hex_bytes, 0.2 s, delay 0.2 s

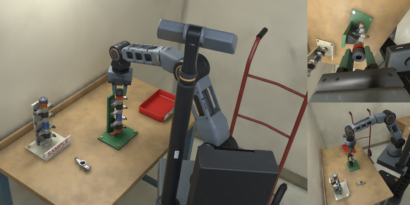R -66 948 1364, 0 100 1, 100 0 -7, 33. Base. Camera 1202, 5 59 81, 100 -8 0

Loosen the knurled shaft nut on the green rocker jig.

8008008008067F7543FFF800800800
